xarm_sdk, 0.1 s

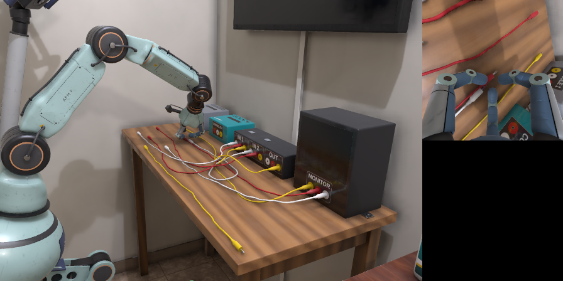R 541 180 23, -2 56 -83, 86 43 27, 22, tips 0 -19 133, 17 10 133, -17 10 133. Base. Camera 45 -1046 436, 42 85 -31, 90 -44 1
arm.set_servo_cartesian([541.2, 180.1, 22.8, 161.9, -29.1, 125.7])
arm.set_gripper_position(133)
arm.move_thumb(0.0, -18.9, 132.6)
arm.move_index(16.7, 9.5, 132.6)
arm.move_middle(-16.6, 9.6, 132.7)
base.move(0.0, 0.0, 0.0)

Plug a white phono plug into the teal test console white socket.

arm.set_servo_cartesian([541.2, 185.1, 21.8, 161.9, -29.1, 125.8])
arm.set_gripper_position(135)
arm.move_thumb(0.0, -19.5, 132.6)
arm.move_index(16.6, 9.4, 133.3)
arm.move_middle(-17.0, 10.3, 132.6)
base.move(0.1, 0.0, 0.0)
